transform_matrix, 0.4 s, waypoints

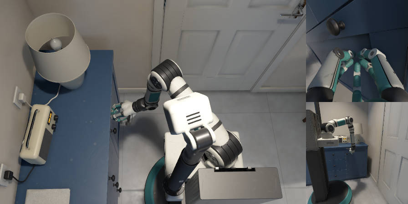R 374 472 687, -5 81 -59, 94 24 25, 17, tips 0 -18 146, 15 -6 145, 7 13 145, -10 14 147, -17 -6 146. Camera -232 305 2237, 40 -3 -91, -2 -100 3
matrix: -0.345 0.937 -0.050 0.374 0.537 0.241 0.809 0.472 0.770 0.253 -0.586 0.687; gripper: 0.017; thumb: 0.000 -0.018 0.146; index: 0.015 -0.006 0.145; middle: 0.007 0.013 0.145; ring: -0.010 0.014 0.147; little: -0.017 -0.006 0.146

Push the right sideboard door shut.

matrix: -0.347 0.937 -0.050 0.379 0.538 0.242 0.807 0.459 0.768 0.253 -0.588 0.692; gripper: 0.023; index: 0.019 -0.005 0.147; middle: 0.014 0.017 0.148; ring: -0.011 0.014 0.147; little: -0.017 -0.006 0.147
